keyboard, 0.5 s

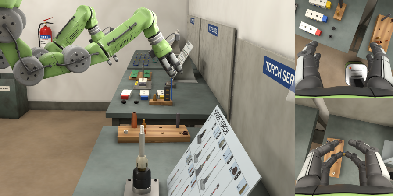R 116 268 1392, 50 86 12, 22 1 -98, 23, tips 18 -19 147, 18 19 146, -18 10 147, -18 -9 147. L -190 268 1748, 44 89 14, 30 0 -95, 126, tips 18 74 147, 18 -74 147, -18 -74 147, -18 74 147. Base. Camera 1363, 0 26 97, 100 -1 0

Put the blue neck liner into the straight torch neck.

R> a40 r30 s122 e10
